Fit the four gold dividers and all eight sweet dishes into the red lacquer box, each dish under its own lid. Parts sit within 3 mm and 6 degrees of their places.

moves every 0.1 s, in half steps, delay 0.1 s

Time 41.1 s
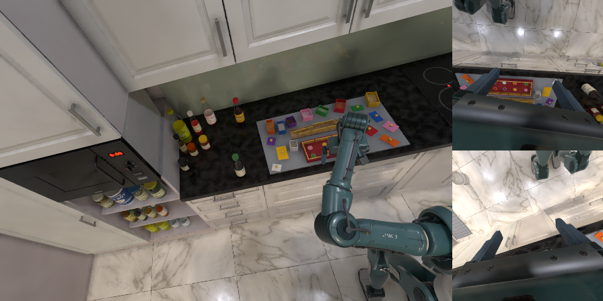C555 R743715343500600501400500504110e794661286 L564705356500600500400500504110e538666288

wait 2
B502503504
B506507509
B509512514
B512516518
B515519523
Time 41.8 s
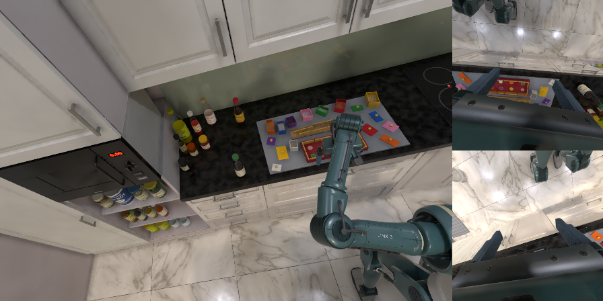C555 R738716348499600501400499501110e791661291 L558705356500600500400500501110e535666287

B518522527
B521526531
B523530535
B525533538
B526535541
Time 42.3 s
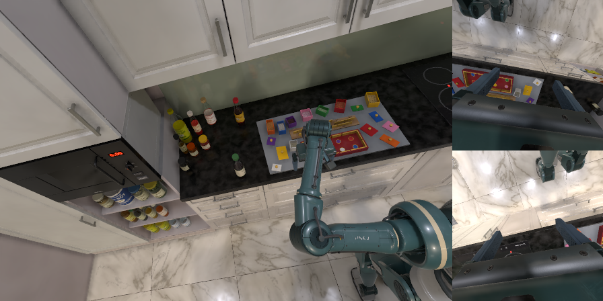C555 R715716366499600501400499490110e775661314 L536705354500600500401500490110e521666284

B527536543
B529539546
B530540546
B530540547
B529540547
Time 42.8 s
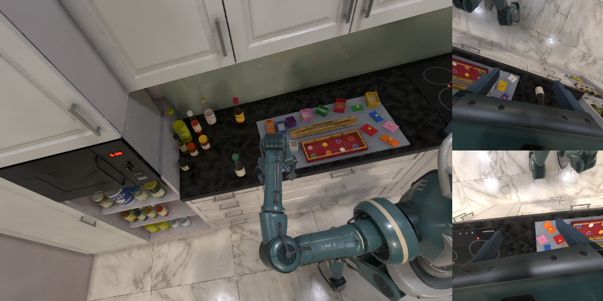C555 R677715388500600500403500474110e746661347 L503705347500600500404500473110e500666275

B530540547
B529539545
B528538545
B527535542
B525533539
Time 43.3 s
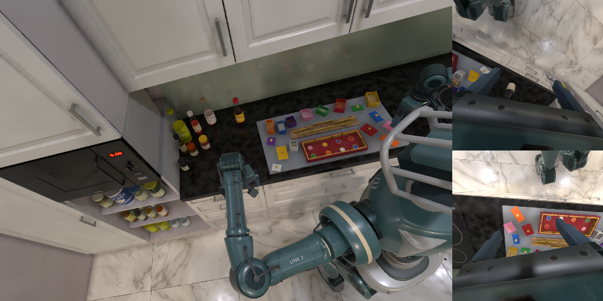C555 R636715404500600500409500458110e710661375 L471705333500600500410500457110e480666261

B524531537
B521528534
B519525529
B516521525
B514518521
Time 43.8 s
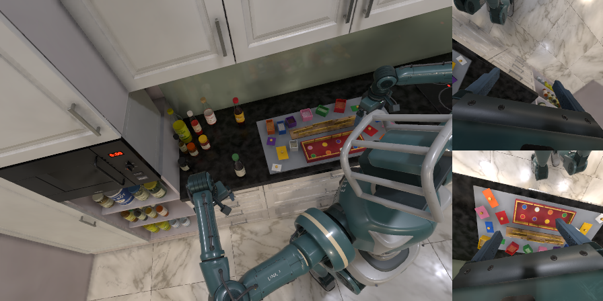C555 R604715410499600500415500447110e679661392 L449705320500600500416500446110e467666249

B511514517
B508510512
B505505507
hold
hold
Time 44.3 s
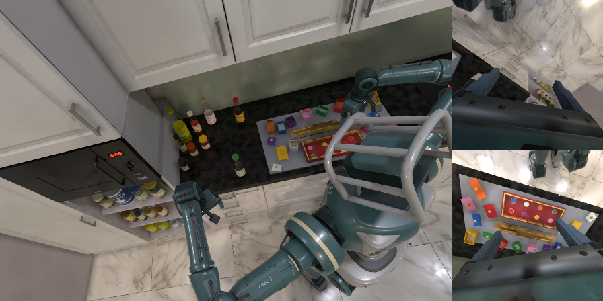C555 R591715412499600500418500443110e666661398 L441705314500600500419500442110e462666244

hold
hold
hold
hold
R502512498500506500500
R502524494500514500500
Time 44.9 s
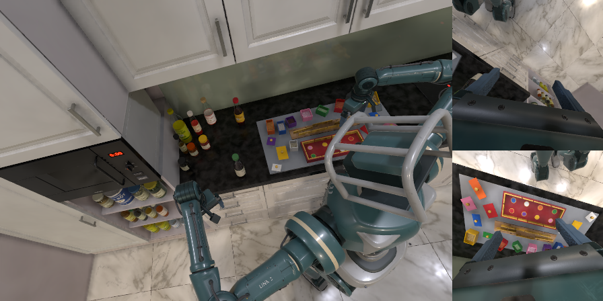C555 R592715412499600500418500443110e666661398 L441705314500600500418500442110e462666244

R502534492500522498500
R502538492500528498500
R502534492500524500500
R502526494502516500500
R502516496
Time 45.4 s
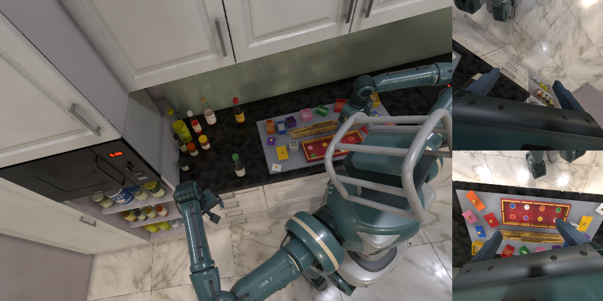C555 R592724410500600500409500459110e666663399 L441705314500600500418500442110e462666244

R500506500500502500500
hold
hold
hold
R495514518500492500460
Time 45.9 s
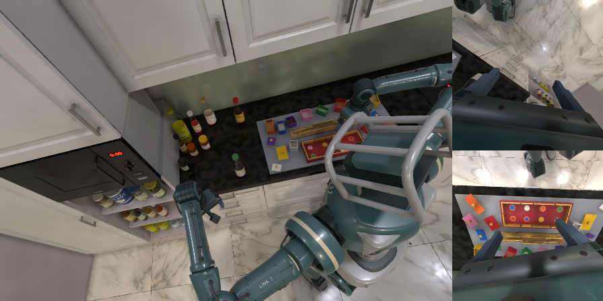C555 R592726410500600501407501463110e666663399 L441705314500600500418500442110e462666244

R487530538500480500460
R484542553500460500460
R482546559500444502460
R480548563500436502460
R480550565500434500460
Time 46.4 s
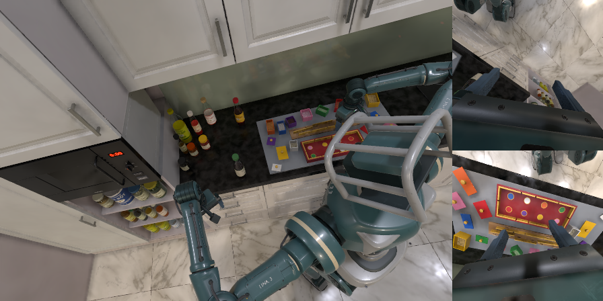C555 R589734420500600500421500439079e661663404 L441705314500600500418500442110e462666244

R480550565502432500460
R480552565502432502460
R480556563500432502461
R482558557500434502500
R485566548500436502500
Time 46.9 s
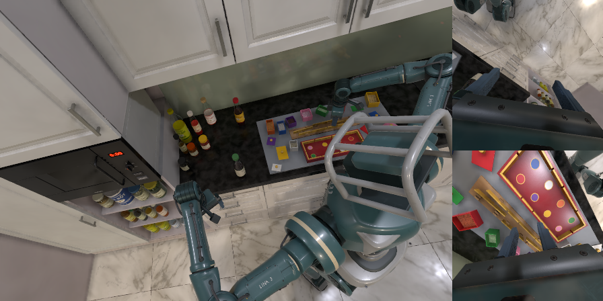C555 R584748438500600501471500404035e650666413 L441705314500600500418500442110e462666244

R489568536500444502500
R493560520502462500500
R496546510502484500500
R500528504e484502506
Re488490500
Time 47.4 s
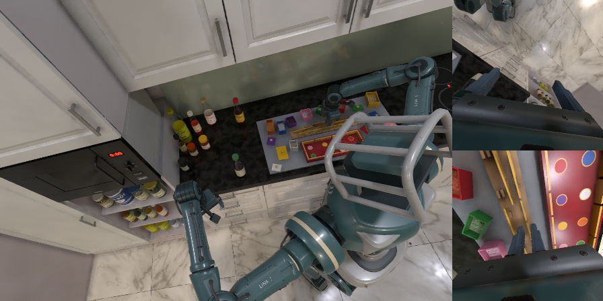C555 R582764446500600501512501401014e641672419 L441705314500600500418500442110e462666244

hold
hold
hold
hold
R500516500
R500532500500498500500
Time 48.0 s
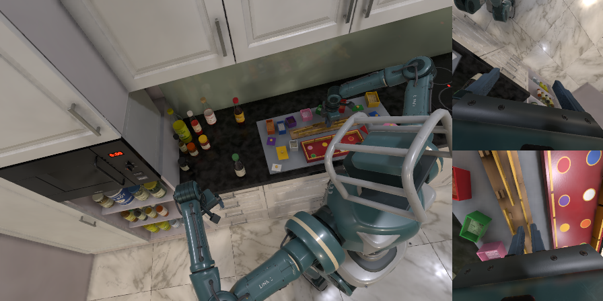C555 R582766446499600501512501401014e640671419 L441705314500600500418500442110e462666244

R502536500
R500526500
R500514498
hold
hold
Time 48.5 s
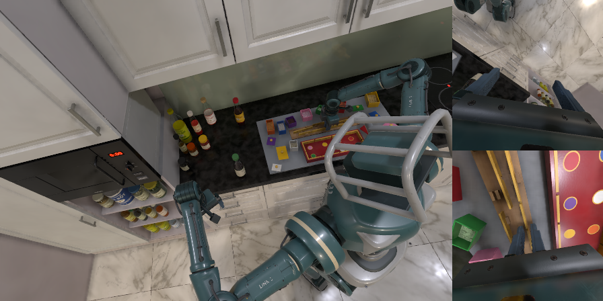C555 R582772446499600501513501401014e638673421 L441705314500600500418500442110e462666244

R500500500500500500486
hold
hold
hold
hold
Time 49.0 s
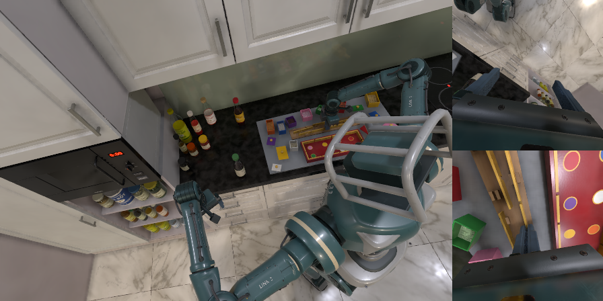C555 R582773446499600501513501401002e638673421 L441705314500600500418500442110e462666244

hold
hold
R500492500
R500482500
R500470500
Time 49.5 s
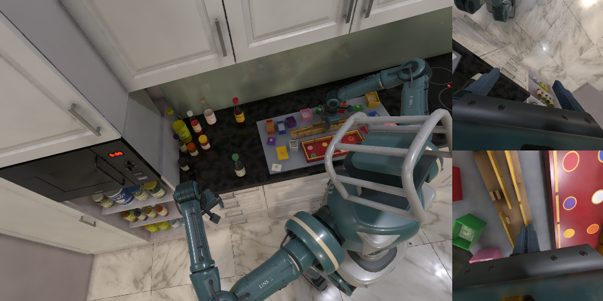C555 R582771446499600501513501401002e638673421 L441705314500600500418500442110e462666244

R502462496
R503458478
R507462452
R512476422
R515490400
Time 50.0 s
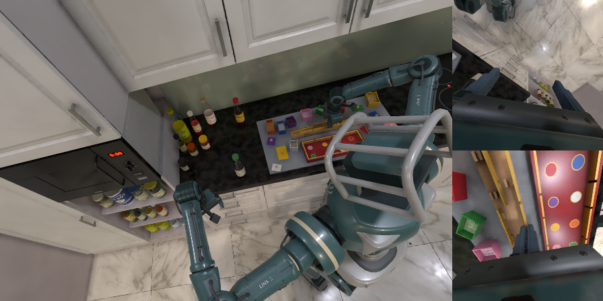C555 R583762439499600501512501401002e643669417 L441705314500600500418500442110e462666244

R515500398
R513510410
R508520440
R503526470
R502520490
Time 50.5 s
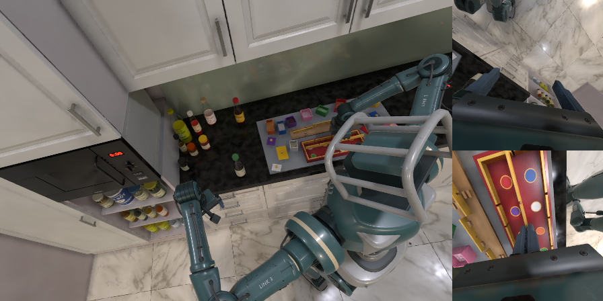C555 R585764417499600501512501401002e648667414 L441705314500600500418500442110e462666244

hold
hold
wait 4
R500502500
R498506502
R498510502
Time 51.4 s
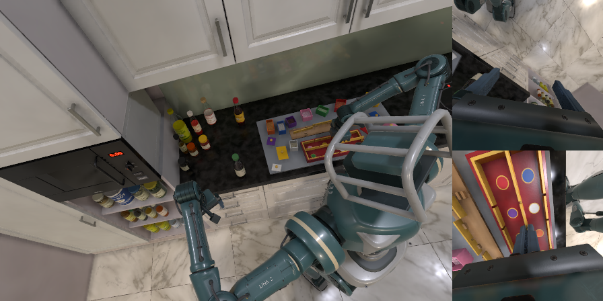C555 R586766417499600501512501401002e647667415 L441705314500600500418500442110e462666244

R498510500
R500510500
R500510500
R500512500
R500512500
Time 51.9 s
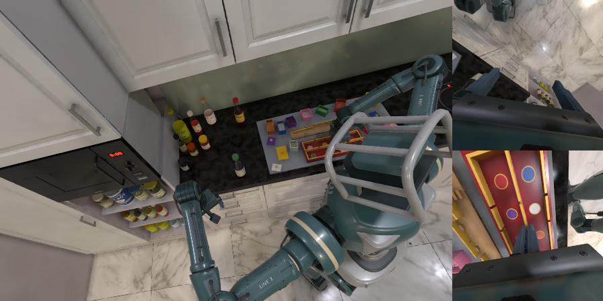C555 R585769417499600501512501401002e645668416 L441705314500600500418500442110e462666244

R500512500
R500510500
R500510500
R500512500
R500510500
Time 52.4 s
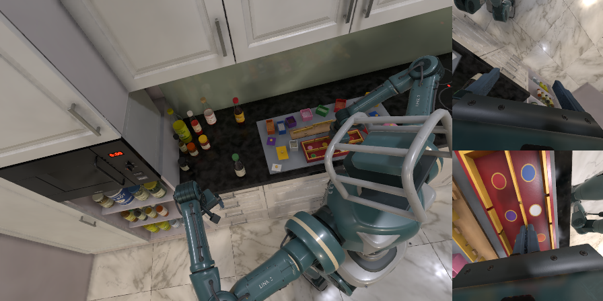C555 R585772417499600501512501401002e644669417 L441705314500600500418500442110e462666244

hold
R500500500
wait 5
R500500500500500500511
hold
hold
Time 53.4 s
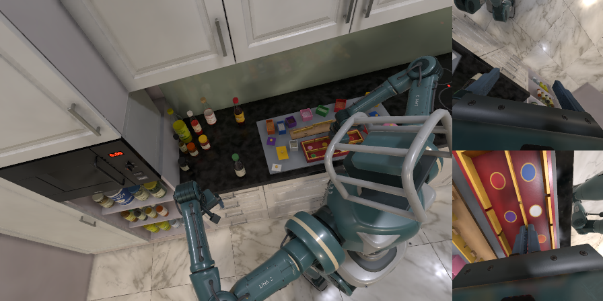C555 R585773417499600501512501401008e643670418 L441705314500600500418500442110e462666244

hold
R500496500
R500478500
R494460506
R473452529
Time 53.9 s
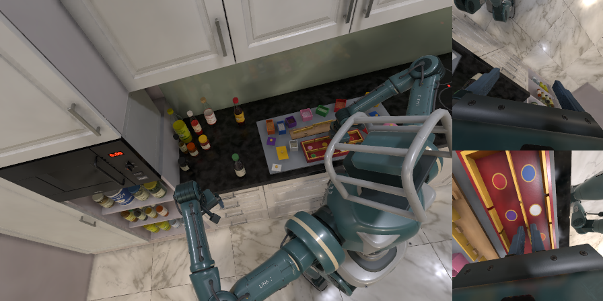C555 R585770417499600501512501401013e644669417 L441705314500600500418500442110e462666244

R452456551500498498500
R432470568498496498500
R422486574498496500500
R420498578500496500500
R422504576500496500500
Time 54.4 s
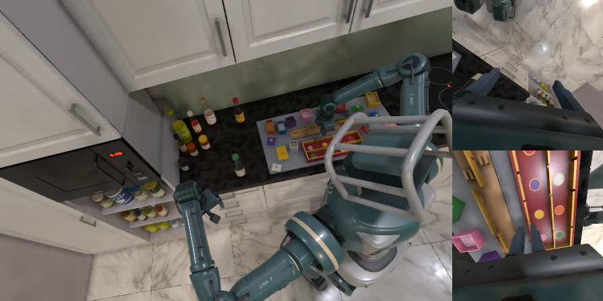C555 R570761433500600500515500401013e633665419 L441705314500600500418500442110e462666244

R428508570500496500500
R440514560500496500500
R461520539
R483524521
R494516508
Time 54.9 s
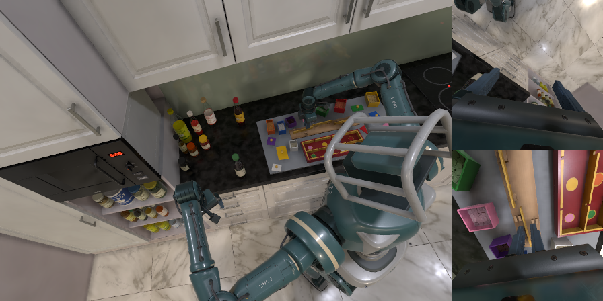C555 R555765448501600499518499402013e615671424 L441705314500600500418500442110e462666244

hold
R500500500
hold
hold
R500516502e490496498
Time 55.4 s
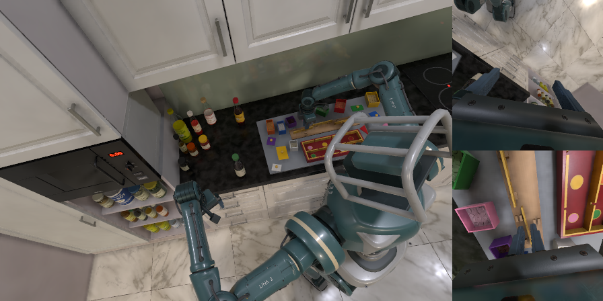C555 R555766449500600500518499402013e614673424 L441705314500600500418500442110e462666244

R500526502502500502500e486496498
R500520500e492498498
R502508500e498498498
hold
hold
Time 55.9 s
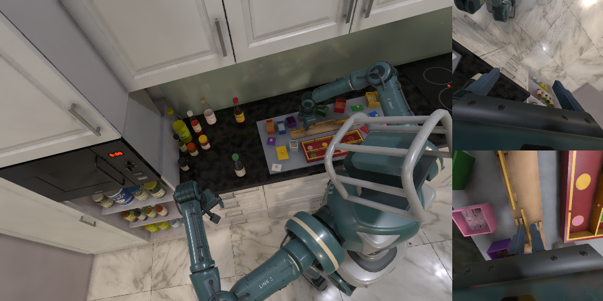C555 R555770449500600501518501402013e612673424 L441705314500600500418500442110e462666244

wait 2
R500498500 L500504500
Re506504500 L500510500e500510500
Re508508498 L500516500e500516500
Re508512496 L500522500e500522500
Re510512496 L500526500e500528500
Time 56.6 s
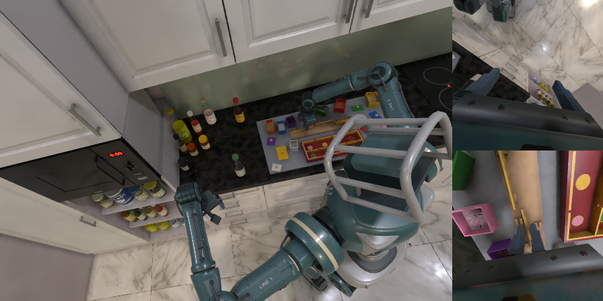C555 R555770449500600501518501402013e612673424 L441708314500600500418500442110e462668244

Re510516494 L500532500e500532500
R500498500e512518494 L500536500e500536500
Re512520494 L500540500e500538500
Re510520492 L500540500e500540500
Re510522492 L500542500e500542500
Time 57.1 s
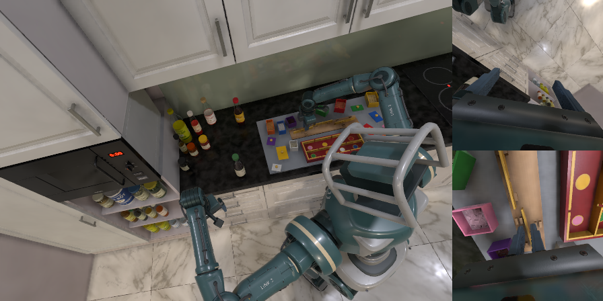C555 R555769449499600501518501402013e615678422 L441717314500600499418500442110e462677244

R500500500e510524492 L500540500e500542500
Re510524492 L500538500e500540500
Re510524492 L500538500e500540500
R500502500e508522492 L500534500e500534500
Re506518494 L500530500e500528500
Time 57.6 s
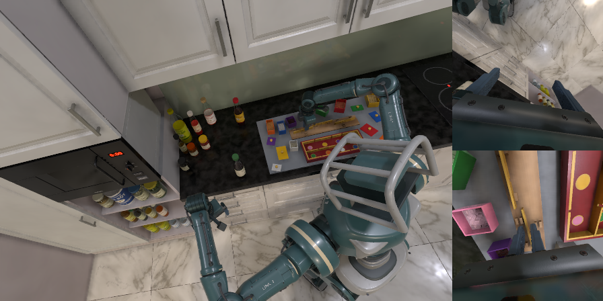C555 R555769449499600500518501402013e617684420 L441728314500600500418500442110e462688244

Re504514496 L500524500e500524500
Re504512496 L500518500e500518500
L500512500
hold
hold
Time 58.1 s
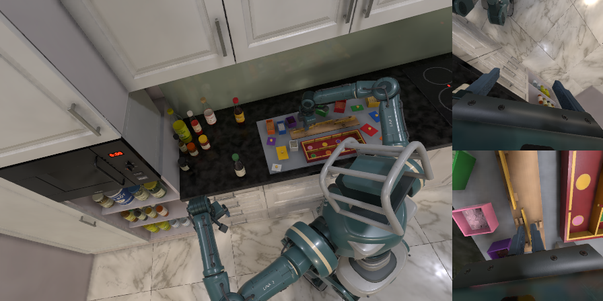C555 R555769449499600500518500402013e619688419 L441733314500600500418500442110e462694244

hold
R496508502502500500486
R494514502
R496516500
R500514500
R500516500
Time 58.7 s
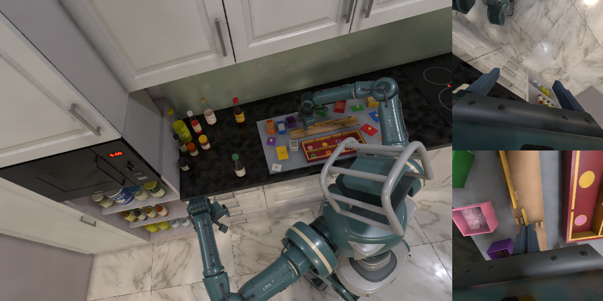C555 R554771449499600502518502402002e618688419 L441733314500600500418500442110e462694244

R500514500
R500508500
R500498500
R500480500e512502500
R500464498500496500500e518504499
R504462490500484500500e522498497
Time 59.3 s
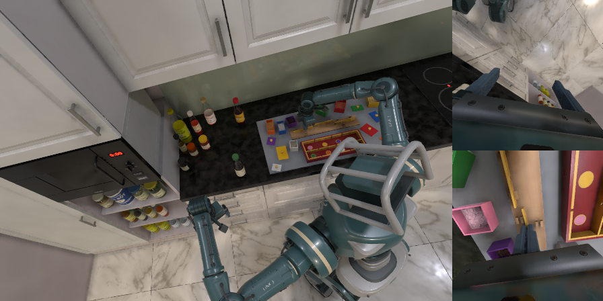C555 R554769449499600501518501402002e618688419 L441733314500600500418500442110e462694244

R507466478500468500500
R511478468500454500500
R515488464500444500500
R515492462500438500500
R513494460500438500500
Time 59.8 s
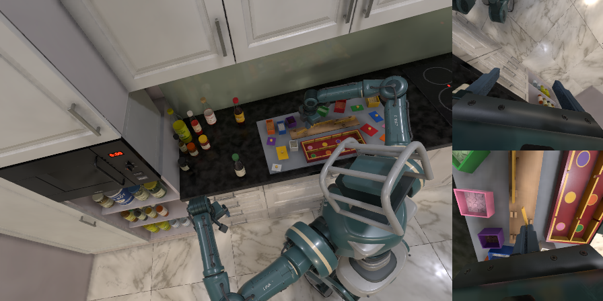C555 R556762443499600501548502413002e625687418 L441733314500600500418500442110e462694244

R513498458500438500500
R515500460500438500500
R515502460500438498500
R515502460500438498500e516496494
R515502460500438500500
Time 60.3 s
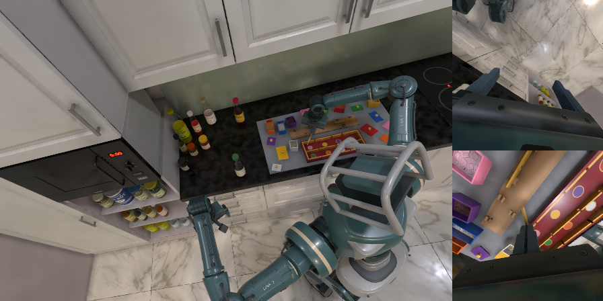C555 R560761432499600501588501453002e632688417 L441733314500600500418500442110e462694244

R515504460500440500500
R515506462500442500500
R513510464500450498500
R509518472500466500500
R505524482500484500500
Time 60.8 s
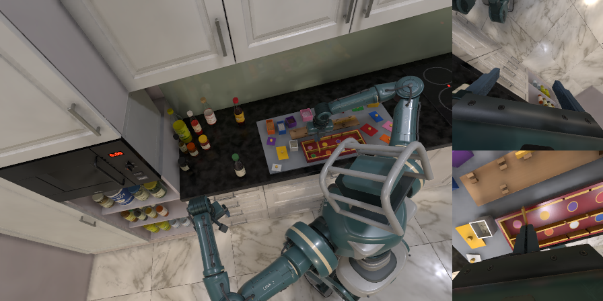C555 R563763421499600502600501505002e636688416 L441733314500600500418500442110e462694244

R504518492
R500508496
hold
hold
hold
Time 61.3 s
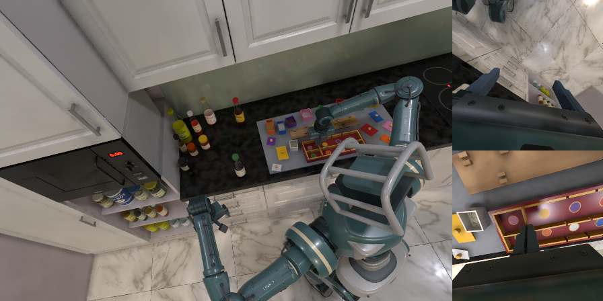C555 R564766419499600501599501513002e636689416 L441733314500600500418500442110e462694244

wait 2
R500480500
R500462500
R500482500500500500500
R500518500
R500524500
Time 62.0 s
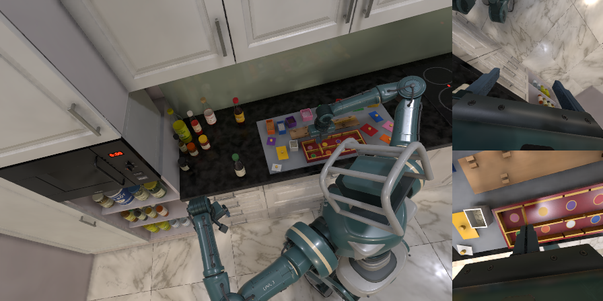C555 R564762418499600501599501512002e637688415 L441733314500600500418500442110e462694244

R500510500
hold
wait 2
R498502500
R498506500
R500508500
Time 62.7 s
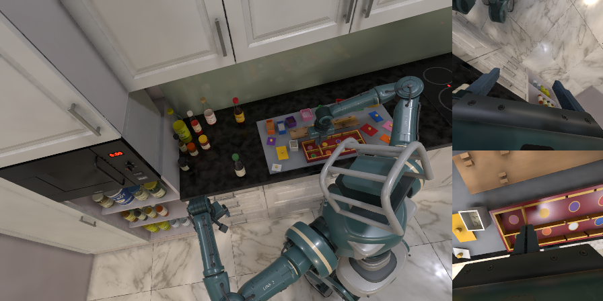C555 R564765419499600501599501512002e636689416 L441733314500600500418500442110e462694244

R502510500
R500512498
R500512500498500498500
R500512500
R500510500500500500500
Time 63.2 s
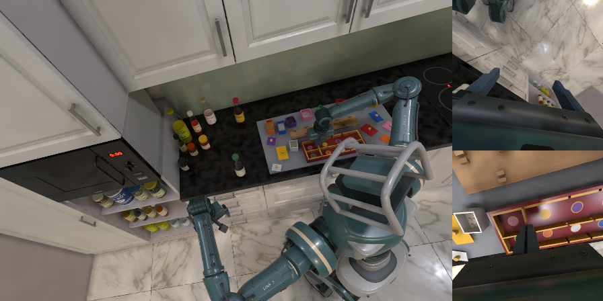C555 R564768419500600500599500512002e635690417 L441733314500600500418500442110e462694244

R500510498
R500512500
R500500500
hold
hold
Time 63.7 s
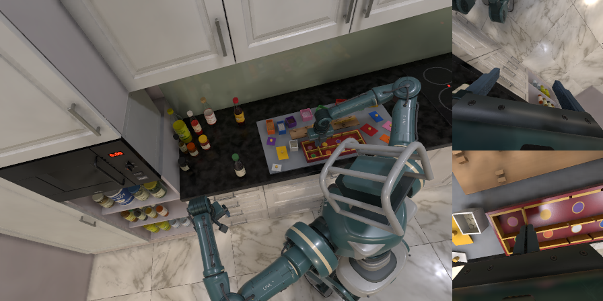C555 R564769419500600501599500512002e635690417 L441733314500600500418500442110e462694244

hold
hold
hold
hold
R498502500
hold
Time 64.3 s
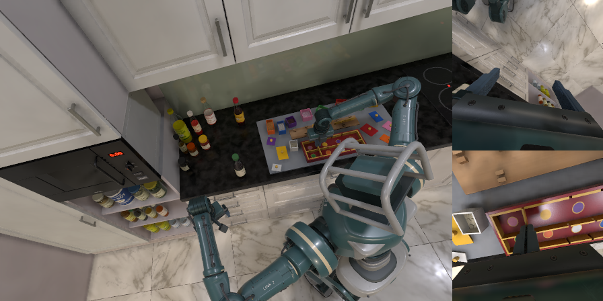C555 R564769418500600501599500512002e635690417 L441733314500600500418500442110e462694244

R498502498
R500500498
R500500500
R500500502
hold
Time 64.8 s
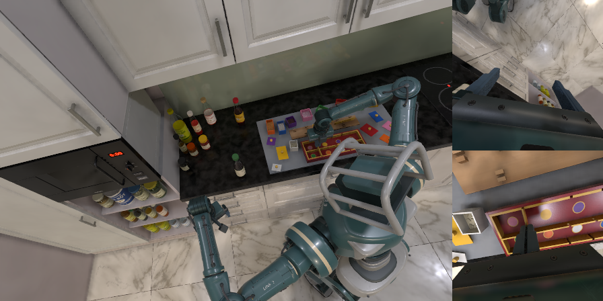C555 R563769418500600501599500512002e635690417 L441733314500600500418500442110e462694244

R498500502500502500500
R498500500
R498500498
R500500498
R500502500500500500500
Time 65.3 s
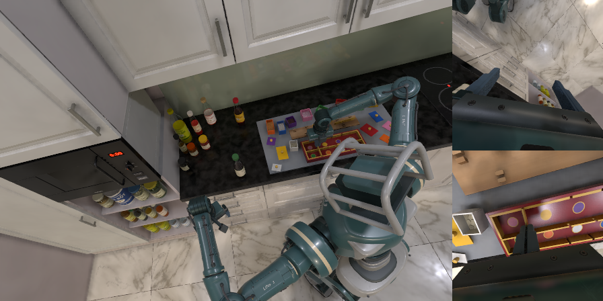C555 R563769418500600501599500512002e634690417 L441733314500600500418500442110e462694244

R500506500
R500510500
R500512500
R500510500
R500506500
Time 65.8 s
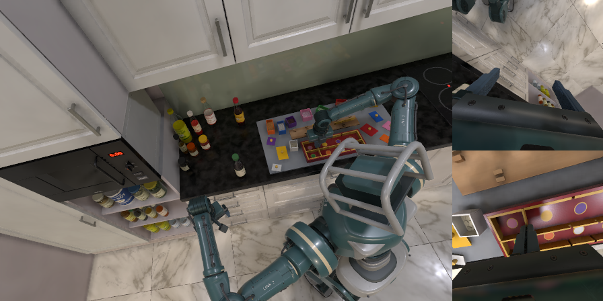C555 R563771419500600501599500512002e634690417 L441733314500600500418500442110e462694244

hold
hold
R500500500
hold
hold
hold
R500500500500500500512
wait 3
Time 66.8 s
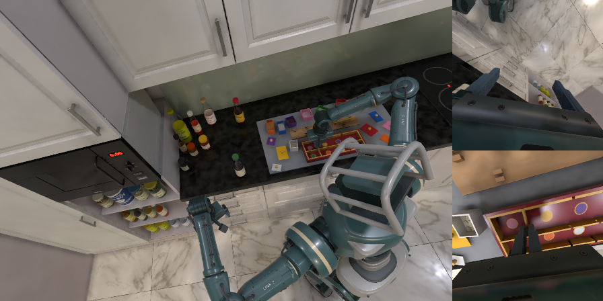C555 R563771419500600501599500512011e634690418 L441733314500600500418500442110e462694244

R502492502500502500500
R506472506500504500500
R518458515500516500500
R539460533500538500500
R555472546500558500500
